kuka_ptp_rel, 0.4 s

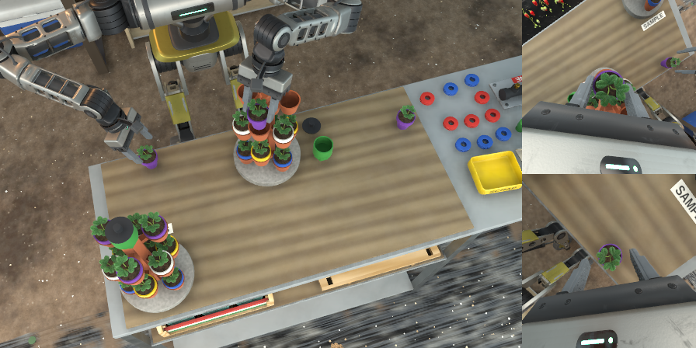R joints 106 77 -111 130 -88 64 -9, 360 -234 110, 17 29 -94, 87 -50 0, 72. L joints 106 28 -70 85 -83 100 16, 489 79 345, 24 -24 -94, -71 -70 0, 53. Torso joints 365. Base. Camera 1114 -66 1325, -43 10 -90, 27 96 -3

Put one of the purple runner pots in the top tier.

R: PTP_REL {A1 -2.51, A2 -0.86, A3 -4.68, A4 -0.48, A5 -5.03, A6 -5.36, A7 0.63}
L: PTP_REL {A1 -2.92, A2 1.77, A3 -0.92, A4 3.69, A5 -1.57, A6 -2.54, A7 0.88}
L: GRIP(48.1)
